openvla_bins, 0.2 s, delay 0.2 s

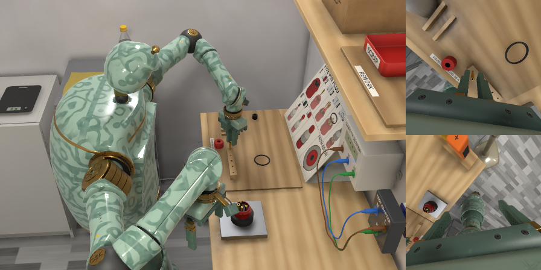R 8 230 1157, 2 78 63, -55 53 -64, 110. L 110 21 1790, 1 78 62, 64 48 -60, 18. Base. Camera 1216, -2 -78 -63

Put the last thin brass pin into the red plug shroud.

128 128 128 128 128 128 255 128 128 128 128 128 128 0 128 128 128
